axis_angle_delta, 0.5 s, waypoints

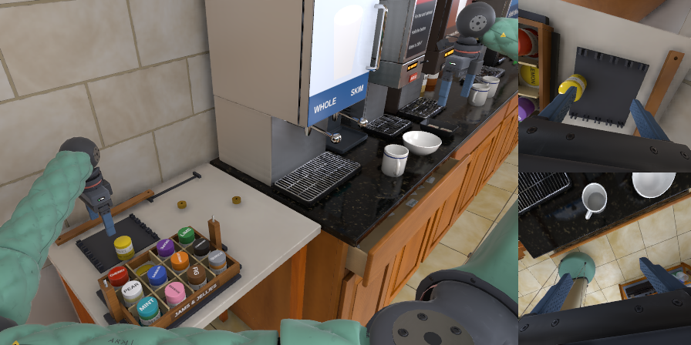R 507 -538 330, 0 0 -100, 0 -100 0, 110. L 872 421 92, -1 -1 -100, 98 18 -1, 88. Base. Camera 6 503 717, 70 -48 -53, -58 -82 -2

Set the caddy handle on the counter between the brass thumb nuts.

right position: 0.1 0.0 -0.2
left position: 10.0 2.7 0.2; rotation: 0.50 -0.38 -0.77 0.6
base: 0.0 0.0 0.0
